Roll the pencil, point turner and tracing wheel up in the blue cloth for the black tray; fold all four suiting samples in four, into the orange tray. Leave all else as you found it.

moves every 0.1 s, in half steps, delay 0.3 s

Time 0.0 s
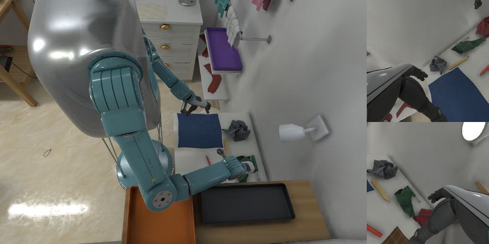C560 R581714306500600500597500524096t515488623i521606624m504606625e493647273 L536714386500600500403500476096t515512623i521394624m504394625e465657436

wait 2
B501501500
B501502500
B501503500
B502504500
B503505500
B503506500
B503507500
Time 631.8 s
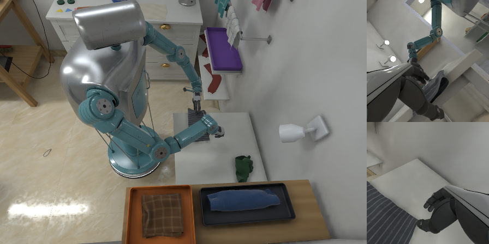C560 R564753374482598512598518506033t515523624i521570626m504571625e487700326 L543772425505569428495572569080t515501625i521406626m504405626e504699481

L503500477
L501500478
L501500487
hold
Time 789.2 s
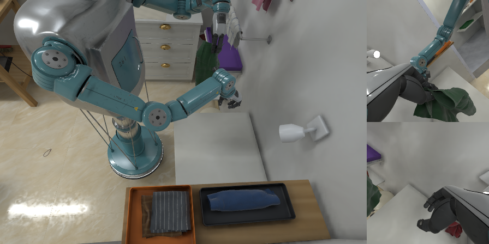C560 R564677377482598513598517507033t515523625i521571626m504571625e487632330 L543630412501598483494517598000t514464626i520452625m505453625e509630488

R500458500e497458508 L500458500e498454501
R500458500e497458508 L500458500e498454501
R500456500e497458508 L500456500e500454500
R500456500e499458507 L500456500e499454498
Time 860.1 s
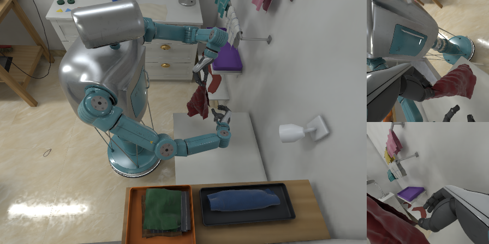C560 R563714394456541580588500548026t515526624i521567626m504568626e495688324 L540680408533585460594474523000t515457624i520448626m505452626e523667484

R484518522
R484518522
R487514521
R487512519
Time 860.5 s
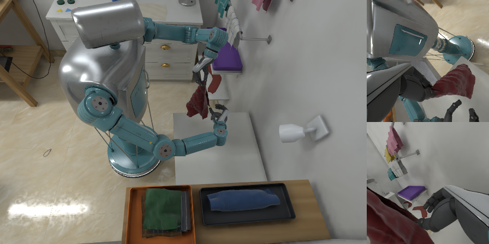C560 R559718399456541580588500548026t515526624i521567626m504568626e492691325 L540680408533585460594474523000t515457624i520448626m505452626e523667484

R488510518e497504499
R488510518
R490510517
R489510520
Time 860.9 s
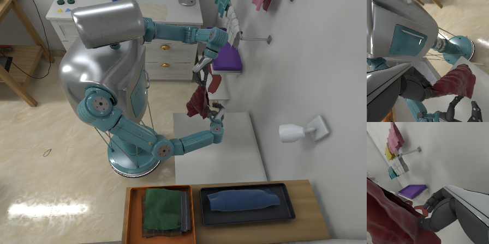C560 R556721403456541580588500548026t515526624i521567626m504568626e491693325 L540680408533585460594474523000t515457624i520448626m505452626e523667484

R489510520
R490510517
R493506510
hold
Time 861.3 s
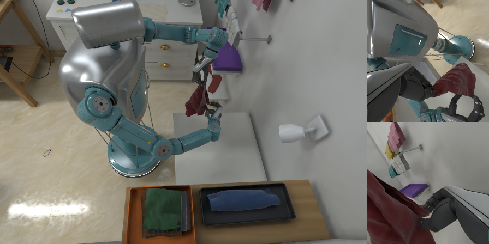C560 R554723407456541580588500548026t515526624i521567626m504568626e490695327 L540680408533585460594474523000t515457624i520448626m505452626e523667484

hold
hold
hold
hold
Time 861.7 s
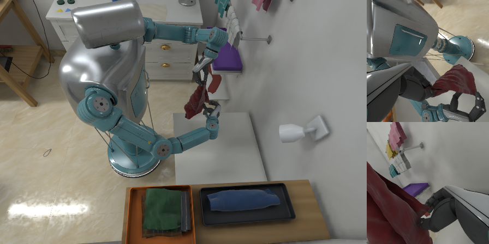C560 R553724409456541580588500548026t515526624i521567626m504568626e490695327 L540680408533585460594474523000t515457624i520448626m505452626e523667484

hold
hold
hold
hold
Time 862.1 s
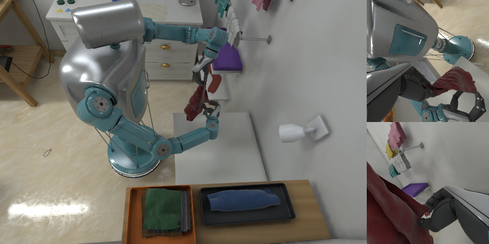C560 R553724409456541580588500548026t515526624i521567626m504568626e490695327 L540680408533585460594474523000t515457624i520448626m505452626e523667484

hold
hold
R506496493
R511492484
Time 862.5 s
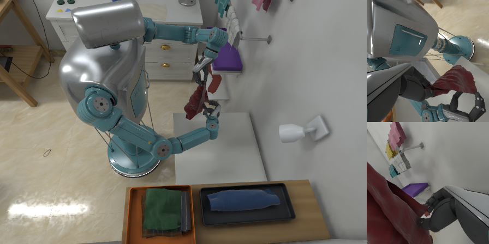C560 R553724409456541580588500548026t515526624i521567626m504568626e490695327 L540680408533585460594474523000t515457624i520448626m505452626e523667484

R513490479
R511490480
R512490482
R512490482
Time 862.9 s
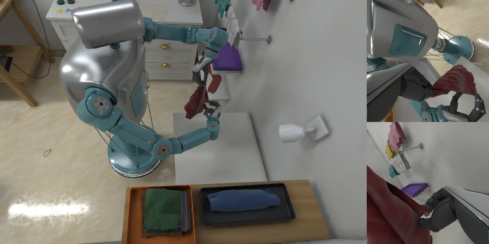C560 R554723407456541580588500548026t515526624i521567626m504568626e490694326 L540680408533585460594474523000t515457624i520448626m505452626e523667484

R511490484 L501500502495504498500
R511490486 L501500502488506497500
R510492489 L499500503485508496500
R509492490 L499500503486508498500
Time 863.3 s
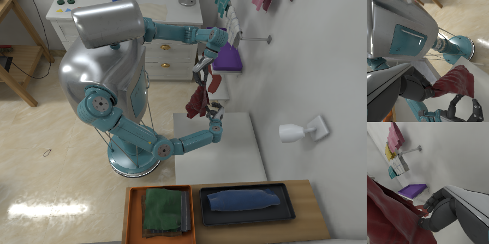C560 R557721403456541580588500548026t515526624i521567626m504568626e492693325 L540680408533585459594474523000t515457624i520448626m505452626e522667484

R508492488 L501502502486508498500
R510492487 L501502502484508498500
R510492489 L501502502483508496500
R509490490 L502502504485508496500
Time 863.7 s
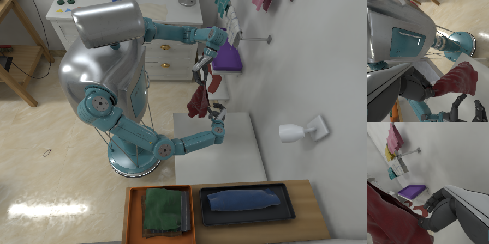C560 R559719400456541580588500548026t515526624i521567626m504568626e493691325 L540680408533580449594474520000t515457624i520448626m505452626e520670488

R508492488 L501502502485508496500
R510492487 L499502503486510498500
R510492489 L499500503486510498500
R509492490 L501502502486508498500
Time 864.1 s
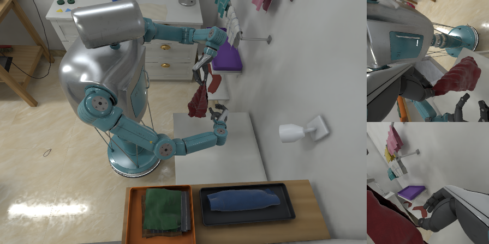C560 R561717398456541580588500548026t515526624i521567626m504568626e494689325 L540680408532572438595474518000t516457624i520447626m505453626e518674490

L501502502490504498500
R501498497 L500500500
hold
hold
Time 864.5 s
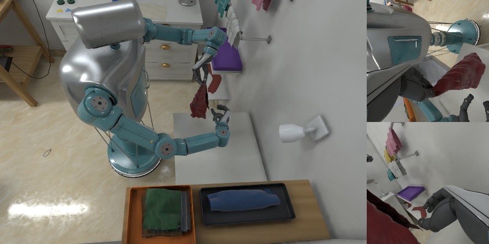C560 R563716395456541580588500548026t515526624i521567626m504568626e495688325 L540680408529565430595474515000t516457624i520447626m505453626e516677492

hold
hold
hold
hold
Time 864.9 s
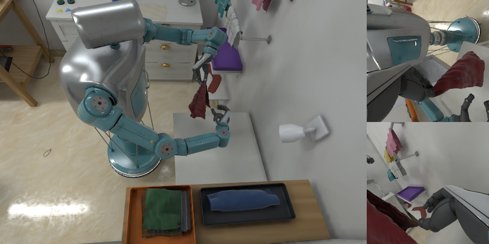C560 R563716395456541580588500548026t515526624i521567626m504568626e495688325 L540680408529564429595474515000t516457624i520447626m505453626e516676492

hold
hold
hold
hold
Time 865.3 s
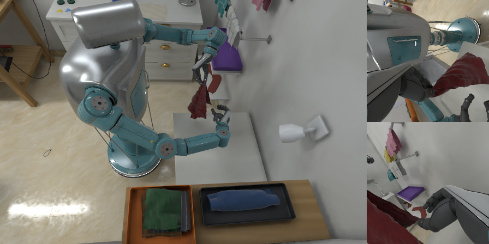C560 R563716395456541580588500548026t515526624i521567626m504568626e495688325 L540680408529564429595474515000t516457624i520447626m505453626e516676492

hold
hold
hold
hold
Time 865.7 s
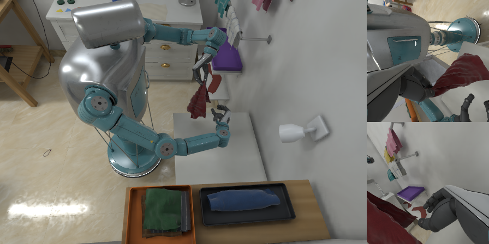C560 R563716395456541580588500548026t515526624i521567626m504568626e495688325 L540680408529564429595474515000t516457624i520447626m505453626e516676492

hold
hold
hold
hold
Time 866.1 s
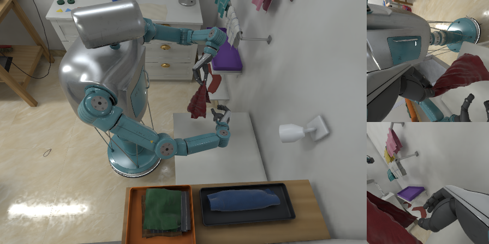C560 R563716395456541580588500548026t515526624i521567626m504568626e495688325 L540680408529564429595474515000t516457624i520447626m505453626e516676492

hold
hold
hold
hold
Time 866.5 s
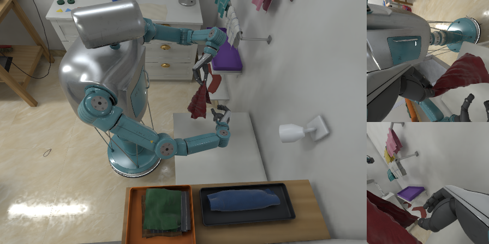C560 R563716395456541580588500548026t515526624i521567626m504568626e495688325 L540680408529565429595474515000t516457624i520447626m505453626e516676492

hold
hold
hold
hold
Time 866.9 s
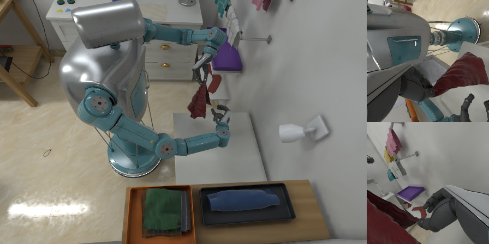C560 R563716395456541580588500548026t515526624i521567626m504568626e495688325 L540680408529565429595474515000t516457624i520447626m505453626e516676492

hold
hold
hold
hold
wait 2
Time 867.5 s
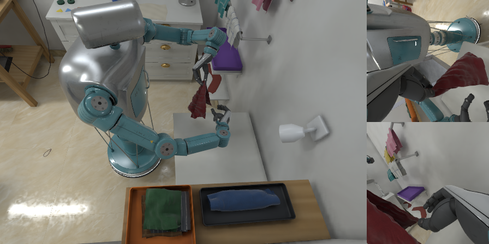C560 R563716395456541580588500548026t515526624i521567626m504568626e495688325 L540680408529565429595474515000t516457624i520447626m505453626e516676492

hold
hold
hold
hold
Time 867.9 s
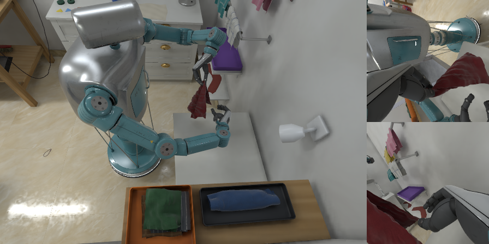C560 R563716395456541580588500548026t515526624i521567626m504568626e495688325 L540680408529565429595474515000t516457624i520447626m505453626e516676492

hold
hold
hold
hold
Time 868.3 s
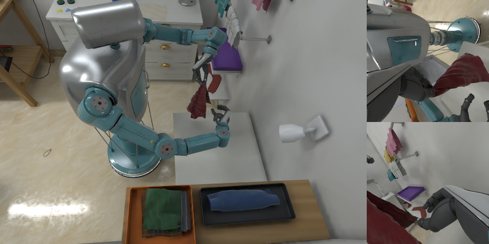C560 R563716395456541580588500548026t515526624i521567626m504568626e495688325 L540680408529565429595474515000t516457624i520447626m505453626e516676492

hold
hold
hold
hold
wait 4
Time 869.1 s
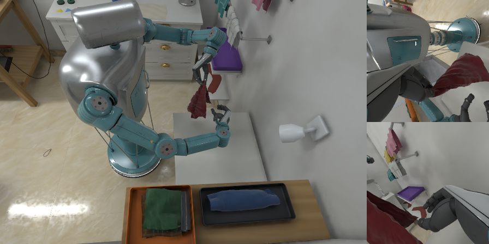C560 R563716395456541580588500548026t515526624i521567626m504568626e495688325 L540680408529565429595474515000t516457624i520447626m505453626e516676492

hold
hold
hold
hold
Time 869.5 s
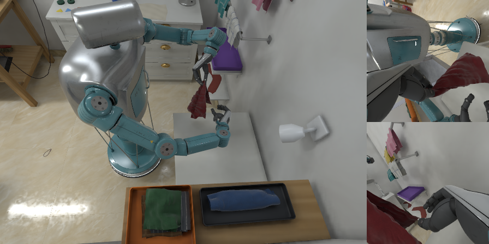C560 R563716395456541580588500548026t515526624i521567626m504568626e495688325 L540680408529565429595474515000t516457624i520447626m505453626e516676492

hold
hold
hold
hold
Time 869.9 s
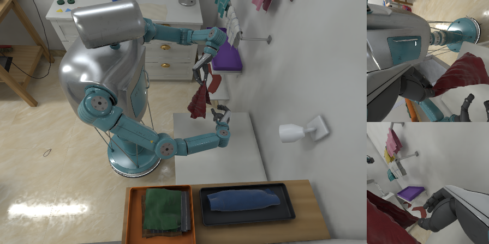C560 R563716395456541580588500548026t515526624i521567626m504568626e495688325 L540680408529565429595474515000t516457624i520447626m505453626e516676492

hold
R500504509500496500500t500498500i500503500m500502500
R498510516500492500500t500496500i500504500m500504500
R501510522497490499500
R501510522497490499500
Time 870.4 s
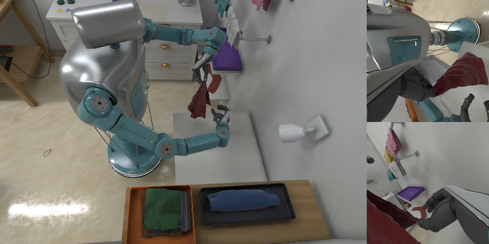C560 R562716396455541580587500549027t515526624i521568626m504568626e495687326 L540680408529565429595474515000t516457624i520447626m505453626e516676492

R499510522500490500500
R498510521500492500500
R500508520497492499500
R498506516497494499500
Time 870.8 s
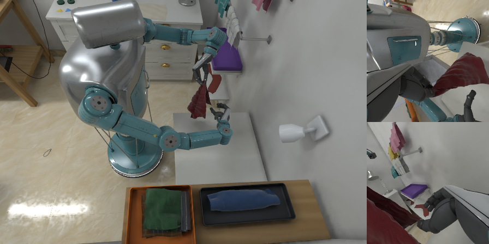C560 R562718400450541576583500555034t515522624i521571626m504572626e499683335 L540680408529565429595474515000t516457624i520447626m505453626e516676492

R494506516499496498500
R489510514
R487510515e491518480
R487510515e492514482
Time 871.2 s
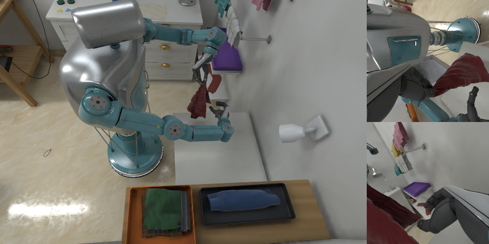C560 R561720404447542573581500559034t515522624i521571626m504572626e502679343 L540680408529564429595474515000t516457624i520447626m505453626e516676492

R489508514e494514485
R488508516501500502500e493516488
R489508514e493512490
R489510514e494510492 L500500500
